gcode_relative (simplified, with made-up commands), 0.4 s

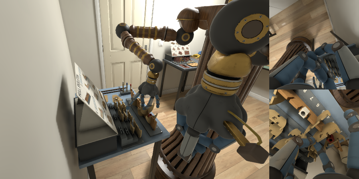R 469 -61 130, 20 1 -98, -1 100 1, 0, tips 0 -8 178, 115 0 177, 0 10 178, -115 0 177. L 581 412 357, -1 0 -100, 94 35 -1, 4, tips 0 16 165, -25 0 113, -1 -7 177, 15 0 151. Base. Camera 812 545 645, -36 -80 -49, -92 39 4

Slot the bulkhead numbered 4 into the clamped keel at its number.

T1 G91 G1 X-0.1 Y-0.5 Z-3.2
T2 G91 G1 X0.0 Y0.0 Z0.0 A0.0 B0.0 C0.0 S3.8
